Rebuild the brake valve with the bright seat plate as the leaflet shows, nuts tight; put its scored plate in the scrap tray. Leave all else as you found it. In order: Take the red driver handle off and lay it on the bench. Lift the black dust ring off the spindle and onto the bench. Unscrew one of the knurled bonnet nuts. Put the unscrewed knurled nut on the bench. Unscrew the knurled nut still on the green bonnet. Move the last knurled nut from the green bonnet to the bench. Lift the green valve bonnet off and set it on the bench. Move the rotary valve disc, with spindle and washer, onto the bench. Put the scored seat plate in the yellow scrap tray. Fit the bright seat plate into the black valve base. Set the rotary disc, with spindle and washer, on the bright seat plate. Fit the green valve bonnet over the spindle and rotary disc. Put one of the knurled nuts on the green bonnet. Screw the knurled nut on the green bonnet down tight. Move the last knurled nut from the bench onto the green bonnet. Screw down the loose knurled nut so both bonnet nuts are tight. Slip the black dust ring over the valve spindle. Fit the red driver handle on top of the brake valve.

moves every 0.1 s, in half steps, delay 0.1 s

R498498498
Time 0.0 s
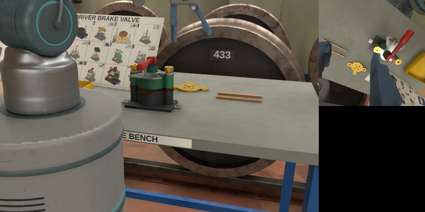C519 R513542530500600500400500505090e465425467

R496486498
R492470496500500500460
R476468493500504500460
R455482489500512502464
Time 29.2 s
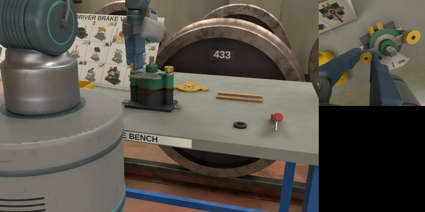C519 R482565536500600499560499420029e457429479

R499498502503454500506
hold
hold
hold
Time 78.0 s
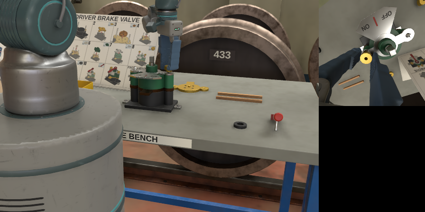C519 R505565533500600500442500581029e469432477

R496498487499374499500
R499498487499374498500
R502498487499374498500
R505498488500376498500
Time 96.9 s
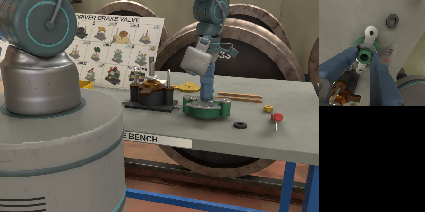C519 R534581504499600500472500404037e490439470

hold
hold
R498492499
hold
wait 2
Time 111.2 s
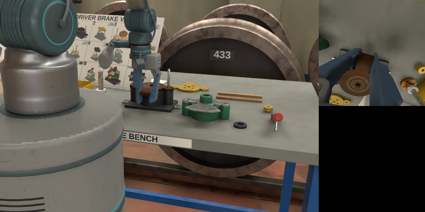C519 R485589521500600500404500528028e467437487

hold
hold
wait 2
R498484499
R498472499
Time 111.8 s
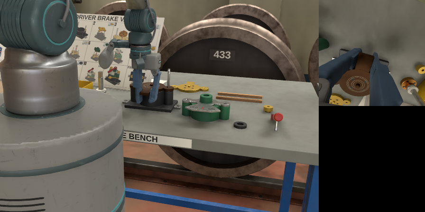C519 R485589521500600500404500528027e467437487

R499464498
R499462498
R499462498
R498456501
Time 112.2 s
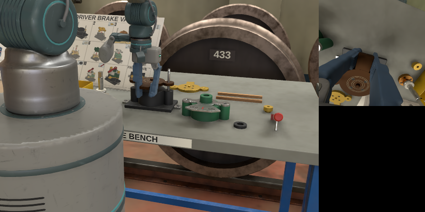C519 R485583520499600499404499528027e466434484

R498456499
R498458501
R499462498
R499462498
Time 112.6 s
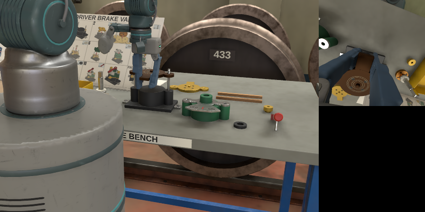C519 R485576521499600499404499528027e463430479

R499462498
R498462499
R498456501
R496450501
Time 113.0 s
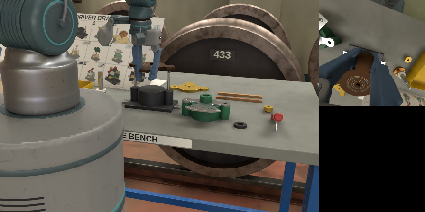C519 R485570520499600499404500528027e460427474

R484454503501500498500
R466466506499500498500
R437482512496500499500
R413494517494500502500
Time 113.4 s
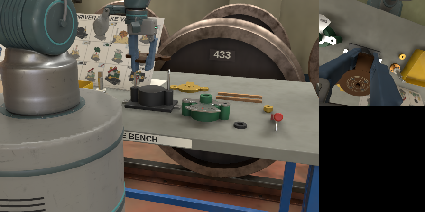C519 R482563521500600498404500528027e456424469

R394500521492500502500
R386500523493500504500
R382500524493500504500
R382502524493502504500
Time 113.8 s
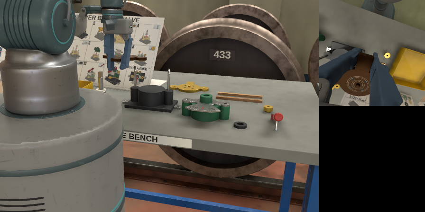C519 R463564525498600491404501528027e449425474

R381502522493502504500
R382502523493500504500
R382502523495500504500
R384502524493500504500
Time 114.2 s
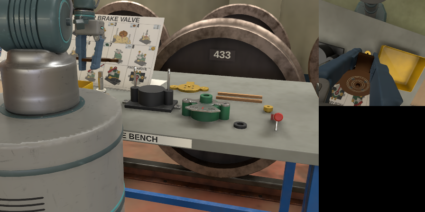C519 R436565531496598483404501528027e439427481

R384502524493502504500
R384502524493502504500
R386504524491500505500
R392508522491500505500
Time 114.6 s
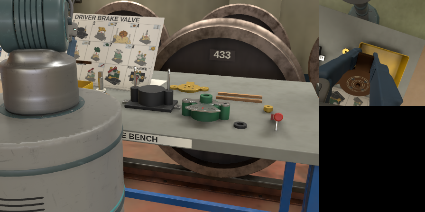C519 R413567536494597476404501529027e429432488

R412526518495500504500
R437544512499502502500
R468550505
R488542503
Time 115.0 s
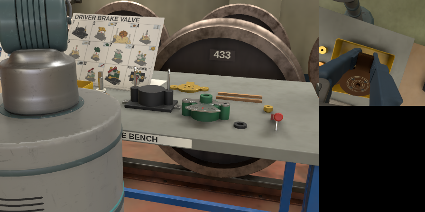C519 R396574539492595470404501529027e419440496

R501522502
hold
R504494499
hold
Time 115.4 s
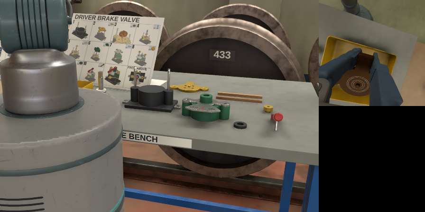C519 R395579539491595471404500529027e417444500

R502494499505500496500
hold
hold
hold
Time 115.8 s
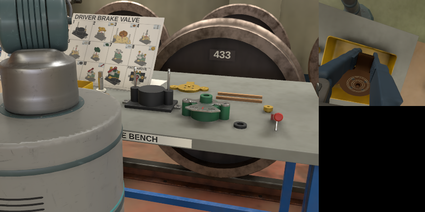C519 R395580539492596472404500529027e417444499

hold
hold
R506492500
hold
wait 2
